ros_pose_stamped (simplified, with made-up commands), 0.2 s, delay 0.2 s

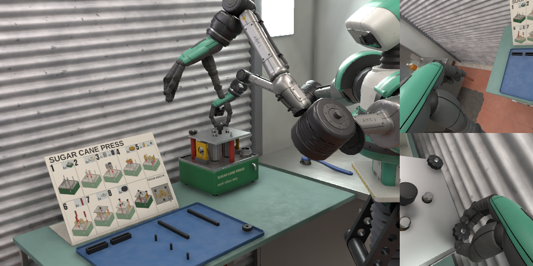R 485 -689 228, 0 -1 -100, 100 -5 0, 28, tips 15 25 124, 23 71 126, 6 64 126, -10 40 66, -21 39 60. L 505 206 526, 0 0 -100, -100 0 0, 96, tips 15 12 123, 21 -106 124, 4 -106 125, -13 -107 122, -28 -104 102. Base. Camera 403 1315 739, 8 -96 -26, -100 -8 -4
right_pose: {position: {x: 0.4845, y: -0.6887, z: 0.2277}, orientation: {x: 0.726, y: 0.688, z: -0.003, w: 0.002}}
right_gripper: {position: 0.0276}
right_thumb: {thumb_x: 0.0153, thumb_y: 0.0250, thumb_z: 0.1242}
right_index: {index_x: 0.0232, index_y: 0.0713, index_z: 0.1260}
right_middle: {middle_x: 0.0062, middle_y: 0.0640, middle_z: 0.1258}
right_ring: {ring_x: -0.0098, ring_y: 0.0403, ring_z: 0.0660}
right_little: {little_x: -0.0210, little_y: 0.0385, little_z: 0.0595}
left_pose: {position: {x: 0.5053, y: 0.2056, z: 0.5260}, orientation: {x: 0.708, y: -0.707, z: 0.000, w: 0.001}}
left_gripper: {position: 0.0960}
left_thumb: {thumb_x: 0.0151, thumb_y: 0.0120, thumb_z: 0.1231}
left_index: {index_x: 0.0211, index_y: -0.1057, index_z: 0.1242}
left_middle: {middle_x: 0.0040, middle_y: -0.1062, middle_z: 0.1253}
left_ring: {ring_x: -0.0125, ring_y: -0.1069, ring_z: 0.1215}
left_little: {little_x: -0.0281, little_y: -0.1044, little_z: 0.1022}
base: {forward: 0.0000, left: 0.0000, turn_left: 0.000}

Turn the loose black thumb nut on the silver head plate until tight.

right_pose: {position: {x: 0.4834, y: -0.6855, z: 0.2272}, orientation: {x: 0.836, y: 0.549, z: -0.002, w: -0.001}}
right_gripper: {position: 0.0082}
right_thumb: {thumb_x: 0.0163, thumb_y: 0.0421, thumb_z: 0.1195}
right_index: {index_x: 0.0226, index_y: 0.0596, index_z: 0.1232}
right_middle: {middle_x: 0.0062, middle_y: 0.0560, middle_z: 0.1220}
right_ring: {ring_x: -0.0098, ring_y: 0.0403, ring_z: 0.0626}
right_little: {little_x: -0.0205, little_y: 0.0386, little_z: 0.0571}
left_pose: {position: {x: 0.5045, y: 0.2075, z: 0.5261}, orientation: {x: 0.708, y: -0.707, z: 0.000, w: 0.001}}
base: {forward: 0.0000, left: 0.0001, turn_left: 0.000}
